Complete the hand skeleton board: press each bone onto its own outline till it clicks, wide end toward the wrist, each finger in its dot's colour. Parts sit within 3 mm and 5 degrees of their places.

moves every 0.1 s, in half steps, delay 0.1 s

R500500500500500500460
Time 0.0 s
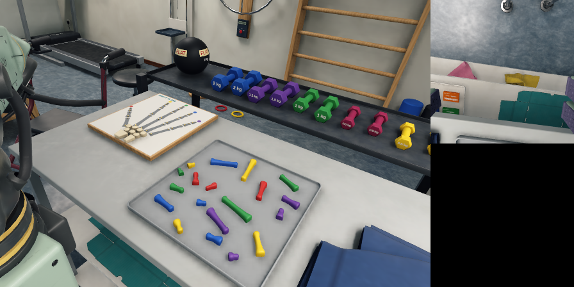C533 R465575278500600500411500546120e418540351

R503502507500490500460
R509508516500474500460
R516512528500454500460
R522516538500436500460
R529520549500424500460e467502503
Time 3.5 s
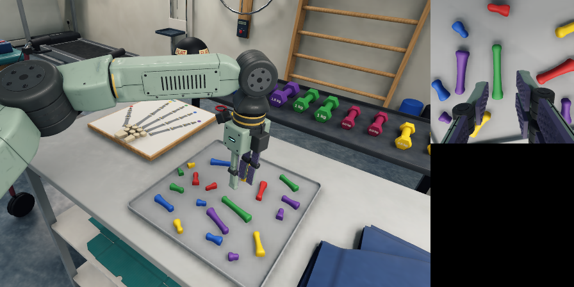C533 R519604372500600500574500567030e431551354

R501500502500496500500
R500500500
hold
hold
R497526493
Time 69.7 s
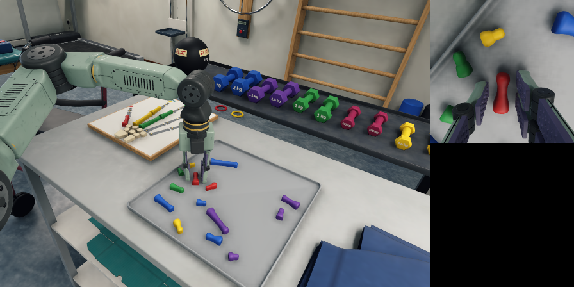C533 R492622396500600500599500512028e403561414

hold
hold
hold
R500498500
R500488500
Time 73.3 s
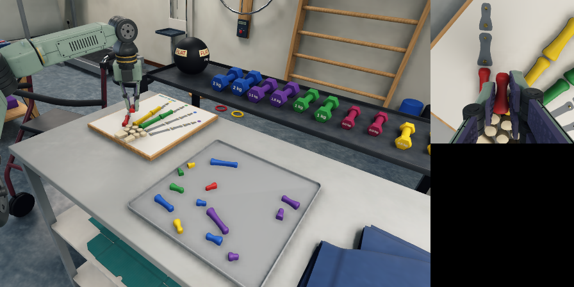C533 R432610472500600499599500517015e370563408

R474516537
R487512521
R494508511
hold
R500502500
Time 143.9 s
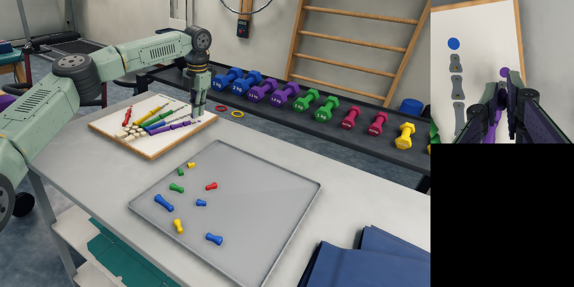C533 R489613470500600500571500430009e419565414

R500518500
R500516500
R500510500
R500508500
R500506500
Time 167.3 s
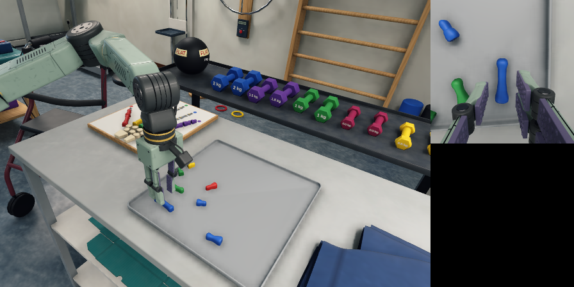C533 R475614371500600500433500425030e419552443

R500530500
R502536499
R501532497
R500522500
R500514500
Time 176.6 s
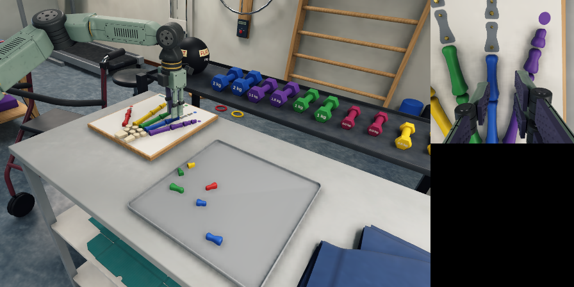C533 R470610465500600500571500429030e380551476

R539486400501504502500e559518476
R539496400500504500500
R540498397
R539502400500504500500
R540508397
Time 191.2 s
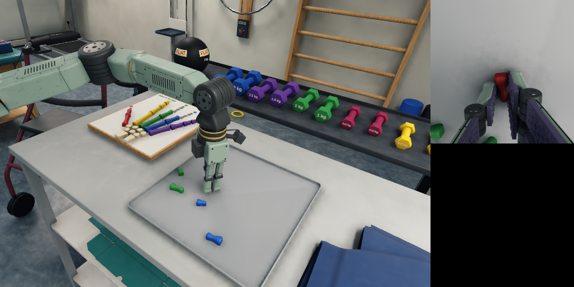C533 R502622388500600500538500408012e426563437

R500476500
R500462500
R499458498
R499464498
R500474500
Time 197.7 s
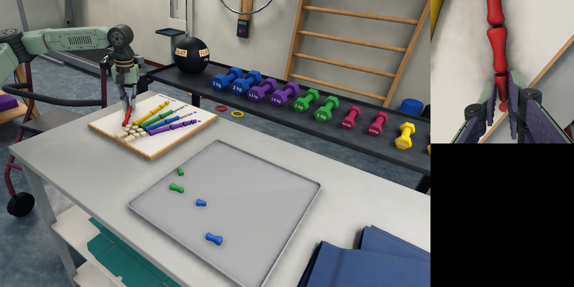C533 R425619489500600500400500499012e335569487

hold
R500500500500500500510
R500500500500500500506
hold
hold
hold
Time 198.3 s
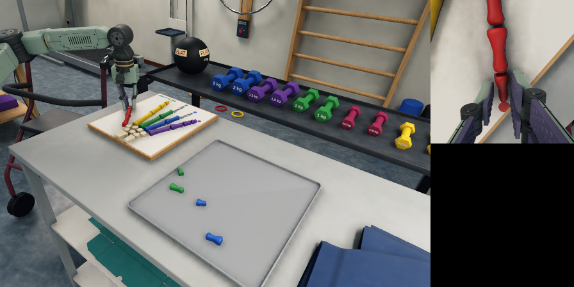C533 R425619489500600500400500499018e335569487

R500496500
R500488500
R501474502
R505466491500498500512
R517464467500494500500
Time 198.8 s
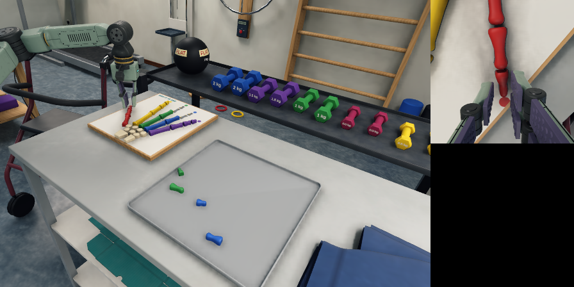C533 R425615489500600500400500499018e336568487

R533468439500490500500
R550474410500484500500
R558482394500478500500
R565486380500476500500
R566490382500476500500
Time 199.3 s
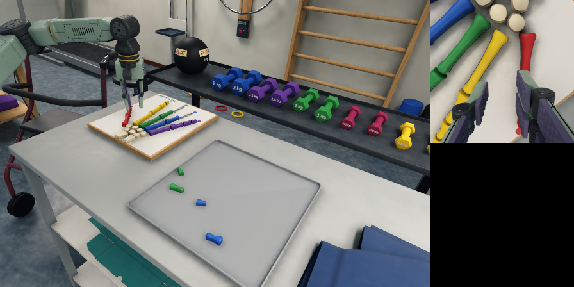C533 R436608469500600500401500485030e346561486

R565494380500476500500
R563496385500476500500
R564498383497476499500
R563498385497476499500
R565500380499476498500
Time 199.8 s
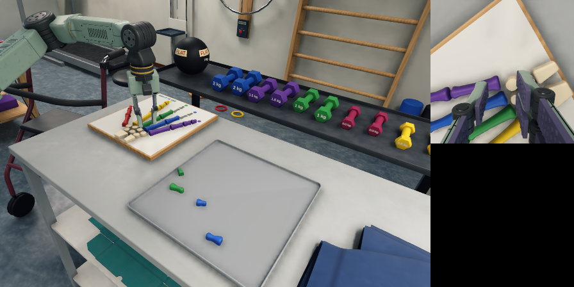C533 R453607439500600500407500464030e370554480

R564500383500476500500
R566500382499476498500e601496441
R565500385499476498500e601520441
R563502385499476498500e599518431
R565502385499476498500e591506421
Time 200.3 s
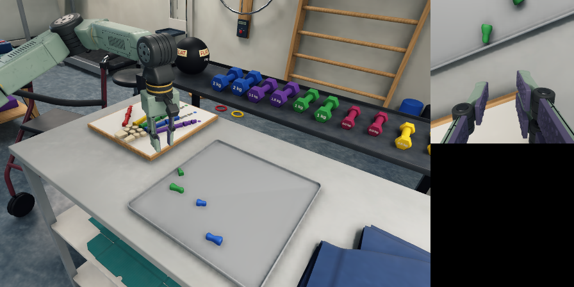C533 R470607408499600500416500445030e398552466

R564500383499476498500
R563502385499476498500
R565504385499476498500
R565508385499476498500
R565510385499478498500
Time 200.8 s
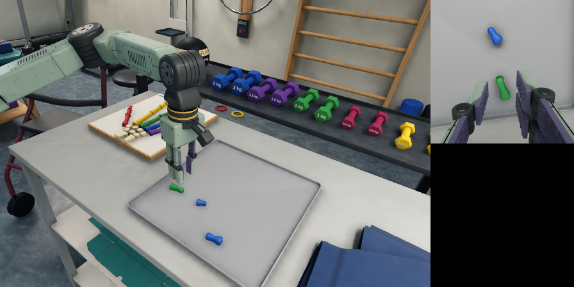C533 R487607377499600500431499428030e420553442

R561514391501478497500
R557516401501476497500
R546520418499478498500
R537522437499482498500
R526520459499486498500
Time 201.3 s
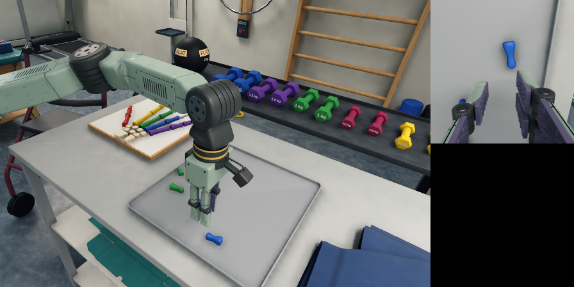C533 R501611352499600500446499416030e432558412

R516516481499490498500
R508512494
hold
R500502500501500497500
hold
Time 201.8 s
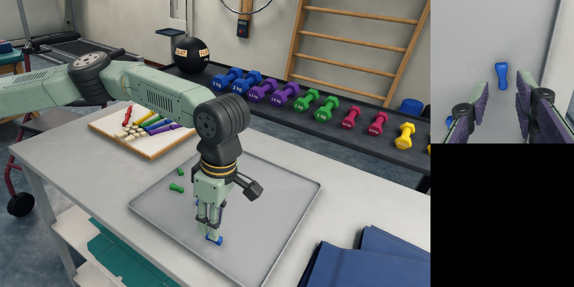C533 R504614347499600500451500413030e434561404

hold
R503514501
R502530499
R500536500
R500532500
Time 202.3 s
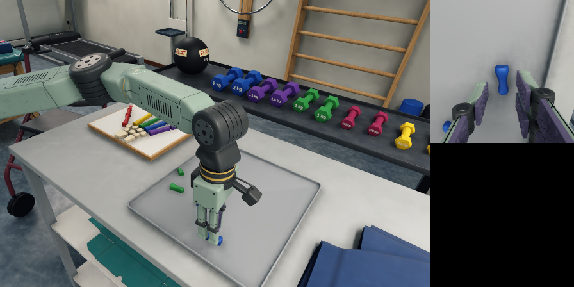C533 R504618347500600500452500413030e434562405

R500522500
R500514500
hold
hold
hold
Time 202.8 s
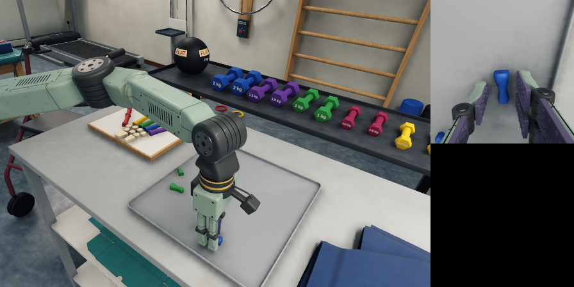C533 R504622348500600501452500413030e435564406

R500500500498500501470
hold
hold
hold
hold
hold
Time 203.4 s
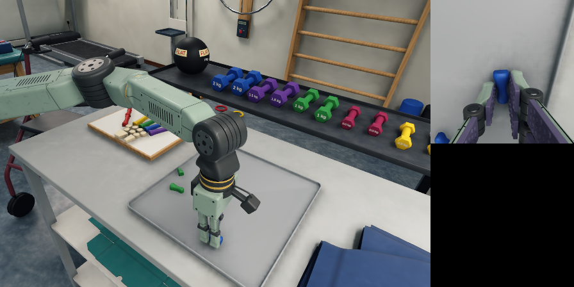C533 R504622348500600500452500413014e435564406

hold
hold
R500494500
R500482500
R500468500
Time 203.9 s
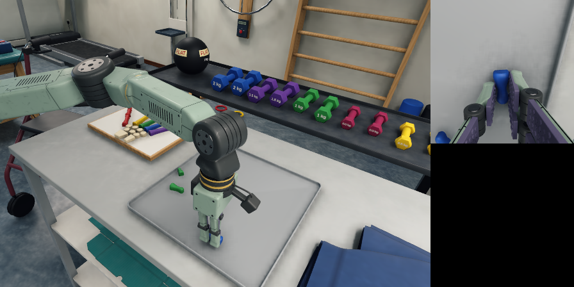C533 R504622348500600500452500413013e435564406

R500458500
R500460500
R499470498
R500482500
hold
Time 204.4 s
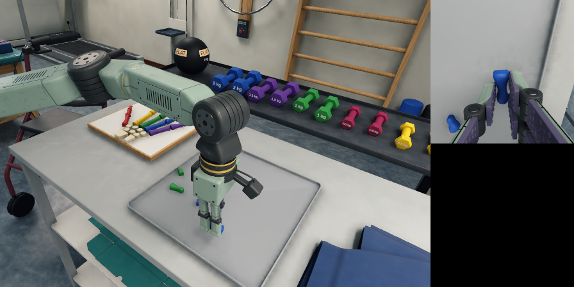C533 R504613347500600500452500413013e434560405

hold
hold
R497492519500510500500
R491484541500522500500
R486480571500536500500
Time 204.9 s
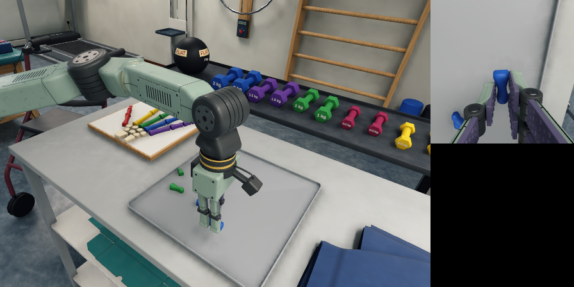C533 R503611350500600500448500415013e434559405

R482482594500546500500
R479486617500552500500
R474488632501552502500
R472492637501552502500
R473494639501552502500
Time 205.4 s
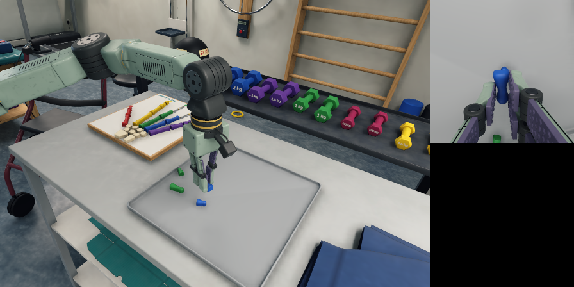C533 R498607377501600500417501444013e427556429

R474498636501552502500
R473498639501552502500
R474500636501552502500
R473500639501552502500
R473502639501552502500
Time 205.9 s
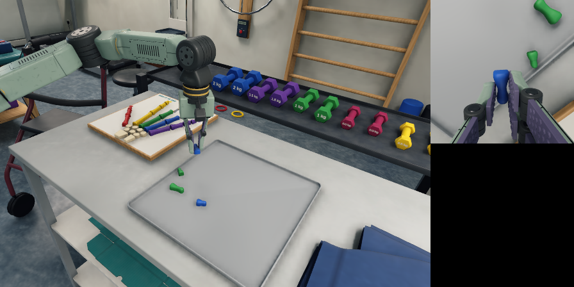C533 R491607413501600500401501488013e413557454

R474502636500552500500
R472502637500552500500
R472504637503552501500
R474506636503552501500
R475510634502552499500
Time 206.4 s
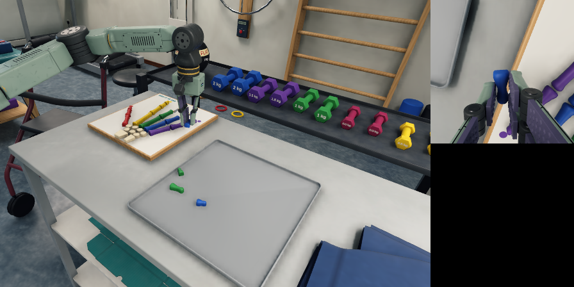C533 R483607448500600500406500534013e398561469

R475514623500552500500
R479516606500552500500
R482518583503546501500
R488516559503534501500
R495514535502522499500
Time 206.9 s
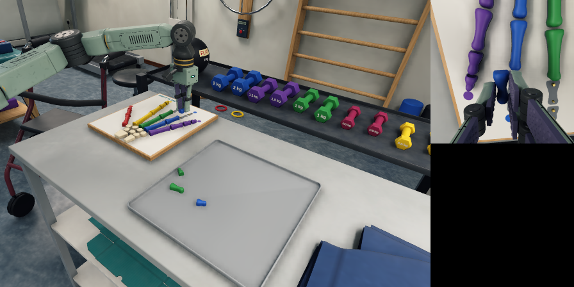C533 R477611476500600500429500570013e389565476

R499512513500512500500
R499506503500506500500
R500502500
hold
hold
R502506499
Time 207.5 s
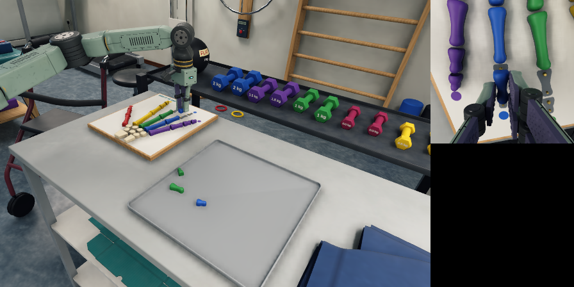C533 R477613479500600500435500576013e388566477

R501512497500502500500
R499518498
R500518500
R501516502
R500512500
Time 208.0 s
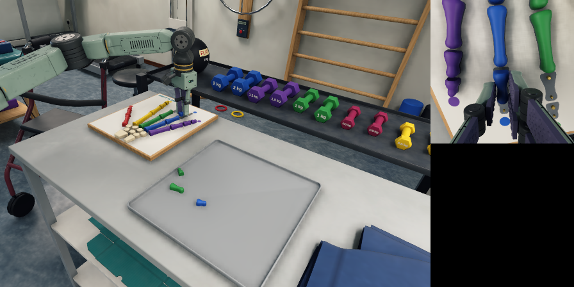C533 R477617479500600500435500576013e388568477

R500508500
R500506500
R500506500
hold
hold
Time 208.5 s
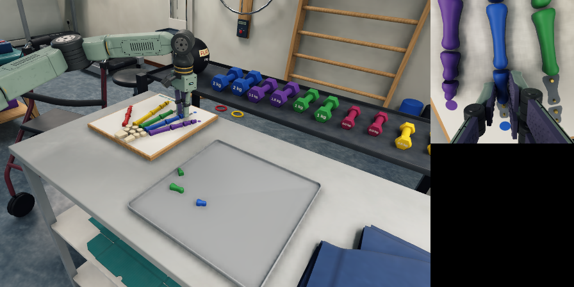C533 R477618479500600500435500576013e387569478

R500512500
R500522500
R500528500
R501532502
R501532502
R501530502
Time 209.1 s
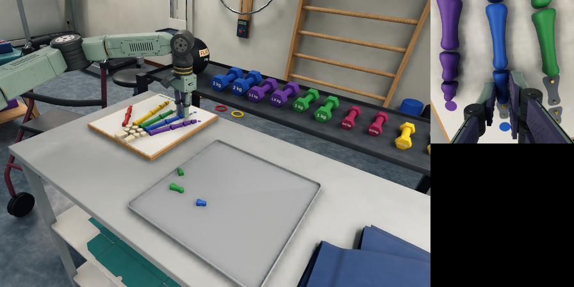C533 R477619479500600500435500576013e387569478

R501520502
R502512499
R502508499
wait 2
R500502500
hold
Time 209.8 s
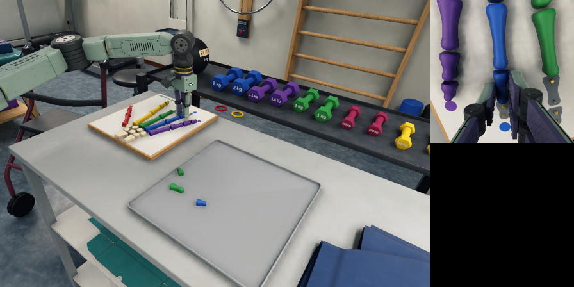C533 R477619479500600500435500576013e387569478

hold
hold
R500500500
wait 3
R500500500500500500510
R500500500500500500506
hold
hold
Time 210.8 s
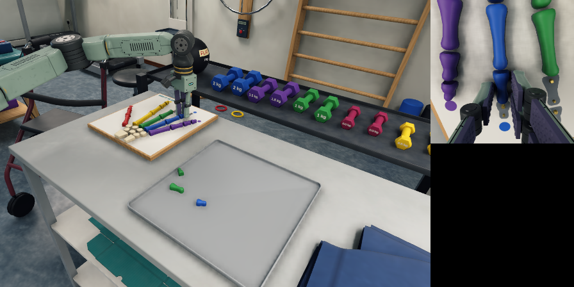C533 R477619479500600500435500576019e387569478

hold
R500498500
R501492502
R501478502
R501466493500496500511
R502460467500482500500
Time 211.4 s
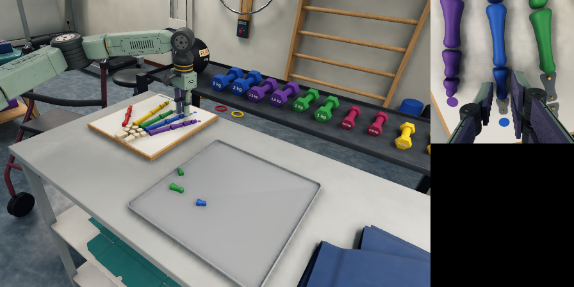C533 R477616479500600500435500576019e387568477

R504462436500466500500
R505470403500446500500
R505478377500430500500
R506486361500422500500
R505490364498422501500
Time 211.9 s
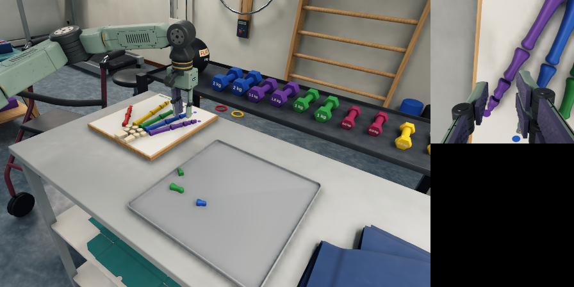C533 R478608457500600501409500541030e390562475

R505494366498422501500
R507498365498422501500
R507502361500420500500
R507504359500420500500
R505508364497422499500
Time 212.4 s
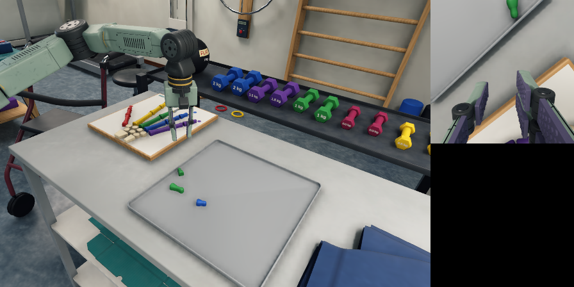C533 R480607421500600501404500473030e400556466

R505512366497420499500
R504516379498420501500
R506520394500422500500e546504449
R503522423499436498500e538522465
R501522445499450498500
